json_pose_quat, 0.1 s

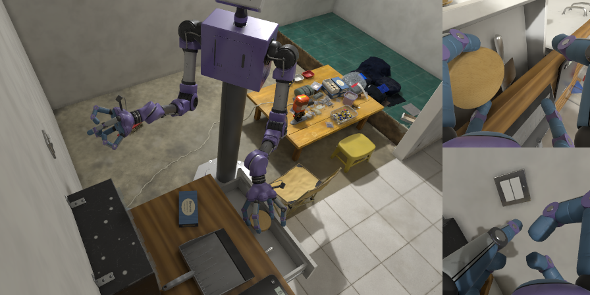R 781 -345 449, 86 -49 10, -17 -48 -86, 14, tips 0 0 179, 34 0 132, 0 34 132, -34 0 132. L 708 432 166, 55 45 -71, -10 87 48, 140, tips 0 80 179, 80 -1 179, 0 -80 179, -80 0 179. Camera 1441 464 1443, -62 -22 -75, -39 92 5
{"right": {"position": [0.781, -0.345, 0.449], "rotation": [0.194, -0.475, 0.472, -0.717], "gripper": 0.014, "thumb": [0.000, 0.000, 0.179], "index": [0.034, 0.000, 0.132], "middle": [0.000, 0.034, 0.132], "ring": [-0.034, 0.000, 0.132]}, "left": {"position": [0.708, 0.432, 0.166], "rotation": [0.290, 0.022, 0.923, 0.251], "gripper": 0.140, "thumb": [0.000, 0.080, 0.179], "index": [0.080, -0.001, 0.179], "middle": [0.000, -0.080, 0.179], "ring": [-0.080, 0.000, 0.179]}}

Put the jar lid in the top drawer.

{"right": {"gripper": 0.015, "middle": [0.000, 0.034, 0.133]}, "left": {"position": [0.706, 0.431, 0.132], "rotation": [0.306, -0.031, 0.910, 0.278], "gripper": 0.125, "index": [0.068, -0.010, 0.179], "middle": [0.009, -0.068, 0.178]}}
